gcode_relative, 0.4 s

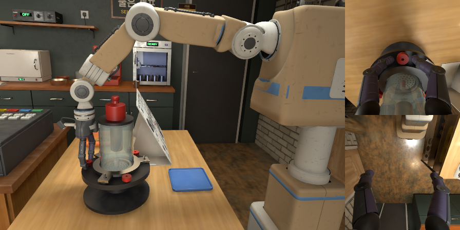R 385 -139 474, 0 0 -100, 0 100 0, 126, tips 0 -74 146, 0 74 147. L 49 752 120, 0 -1 -100, 100 -6 0, 38, tips 0 28 146, 0 -27 147. Base. Camera -649 558 480, 96 -11 -27, -10 -99 4

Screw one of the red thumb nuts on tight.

T2 G91 G1 X0.0 Y0.0 Z0.0 A0.0 B0.0 C0.0 S19.8
T2 M100 (thumb) 0.0 -6.7 0.0
T2 M100 (index) 0.0 7.4 0.0
